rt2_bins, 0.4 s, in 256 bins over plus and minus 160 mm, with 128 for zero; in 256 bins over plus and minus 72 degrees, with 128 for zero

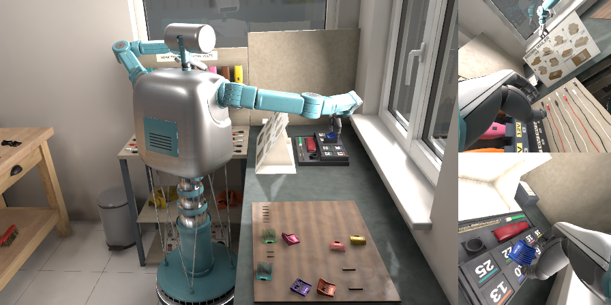R 526 -516 132, 1 0 -100, 70 71 1, 28, tips 15 17 124, 15 74 125, 6 45 63. L 371 159 353, 0 0 -100, -58 82 0, 30, tips 15 -24 125, 21 -69 125, 4 -69 125. Base. Camera -1185 -1002 878, 76 49 -44, 52 -85 -5

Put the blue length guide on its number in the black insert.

0 139 113 126 129 129 111 222 128 128 128 128 128 128 128 128 128 128 128 128 128 128 128 176 128 128 128 128 128 128 128 128 128 128 128 128
